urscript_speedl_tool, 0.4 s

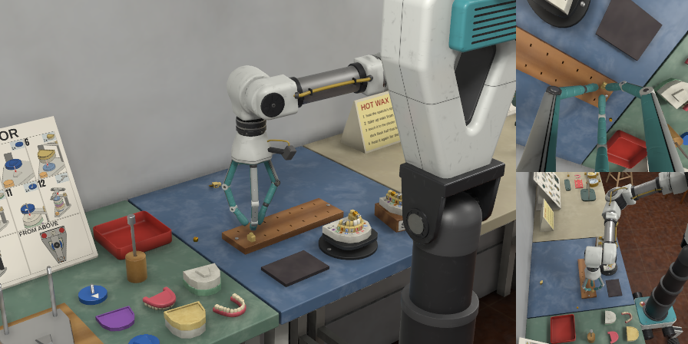R -20 812 1520, 0 100 0, -81 0 -59, 17, tips 0 -15 198, 13 7 198, -13 8 198. Base. Camera 869, 0 42 91, 100 1 0

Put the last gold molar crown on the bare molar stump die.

speedl(in_tool([-0.103, 0.099, 0.006, -0.01, 0.00, 0.32]), a=5)
rq_move(223)
set_thumb([0.000, -0.013, 0.006])
set_index([0.018, 0.010, 0.007])
set_middle([-0.016, 0.010, 0.007])
set_base([0.000, 0.000, 0.000])
